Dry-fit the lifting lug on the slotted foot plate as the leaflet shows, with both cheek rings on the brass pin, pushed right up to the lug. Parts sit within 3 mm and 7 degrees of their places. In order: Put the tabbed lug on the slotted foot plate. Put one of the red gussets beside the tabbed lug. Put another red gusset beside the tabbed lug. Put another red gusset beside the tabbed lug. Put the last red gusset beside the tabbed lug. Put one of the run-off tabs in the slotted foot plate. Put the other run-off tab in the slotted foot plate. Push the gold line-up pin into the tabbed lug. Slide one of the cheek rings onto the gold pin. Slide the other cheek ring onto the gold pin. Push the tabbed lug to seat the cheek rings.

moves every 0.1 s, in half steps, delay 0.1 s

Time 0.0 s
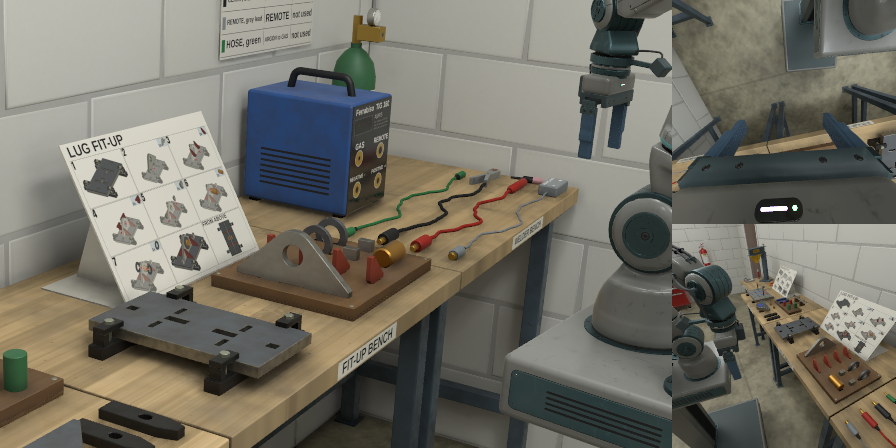C517 R616601707501600500440501420110e639516626

hold
B505500500
B518500500
B534500500
B545500500
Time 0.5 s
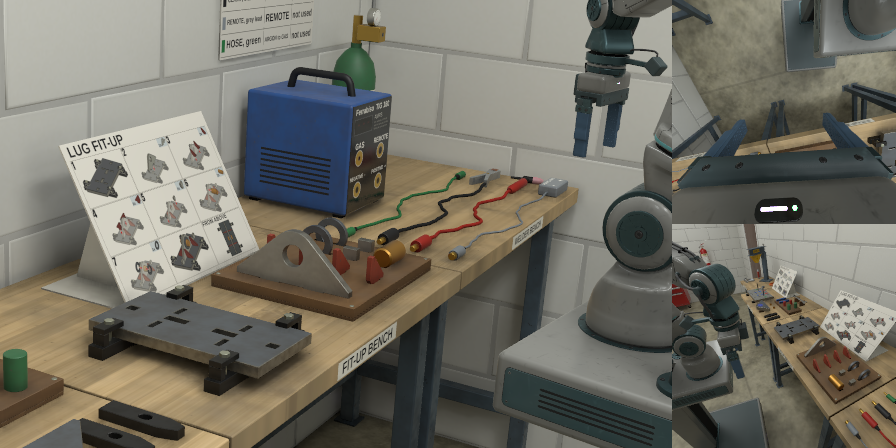C517 R613601710500600501440501420110e637516628

B547500500
B541500500
B527500500
hold
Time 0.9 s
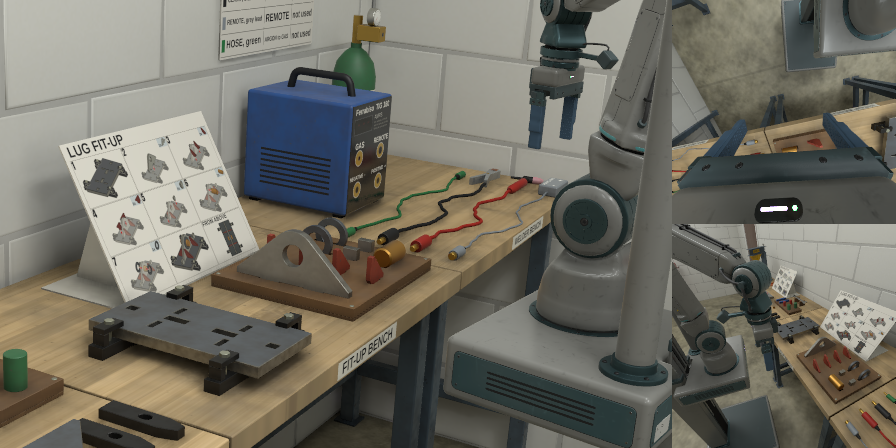C517 R597601722501600500440501420110e621516639

hold
hold
hold
hold
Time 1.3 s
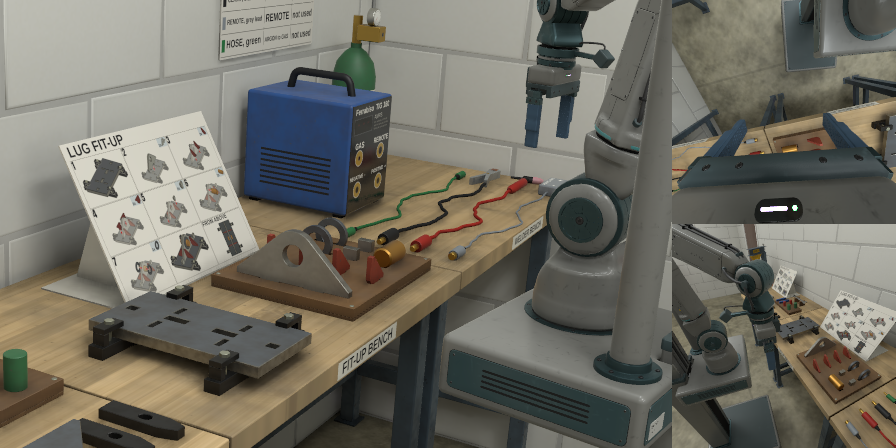C517 R597601722500600500440501420110e619516640

hold
R486504500
R466512502500498500491
R436522503
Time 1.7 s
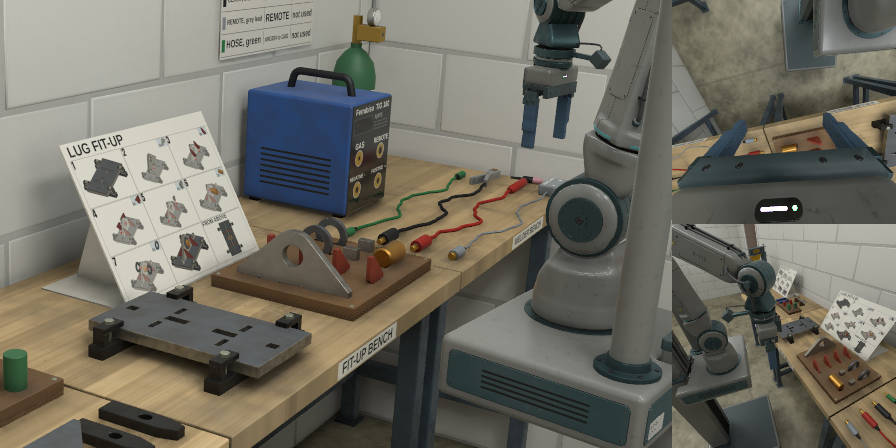C517 R596602722500600500440501420110e619516641

R408532503500496500484
R388540503500494500500
R376542506500494500491
R370544506500494500500
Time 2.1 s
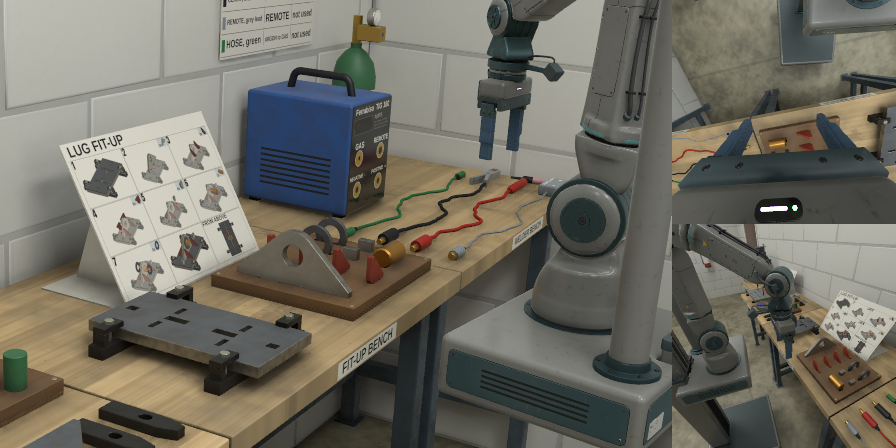C517 R574609723501600500443501418083e608515647

R370544506500496502491
R370544506500496502500
R370544506500494502491
R368544506500494502500
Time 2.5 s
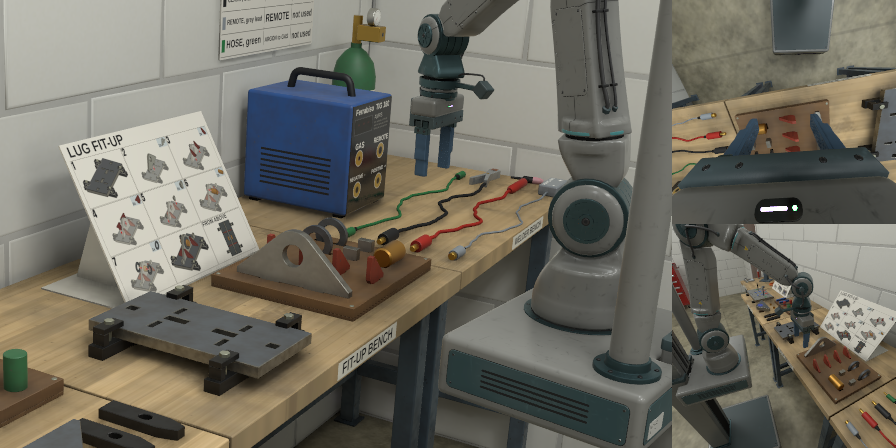C517 R546619724501600500446500416065e586516656

R370544508502494502491
R370544508502494502500
R370544506500494502493
R374546506500494502500e406554519
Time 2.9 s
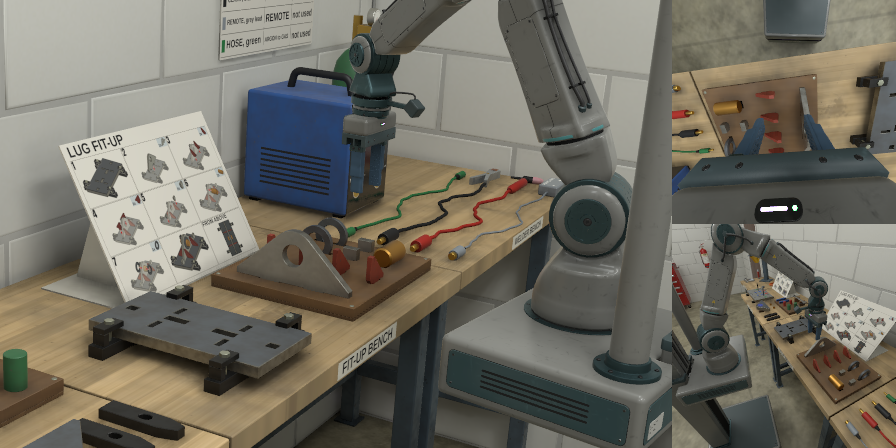C517 R517629725501600500450501413049e564524663

R386548505500496502496
R410550505500496502500
R438550505
R466540504
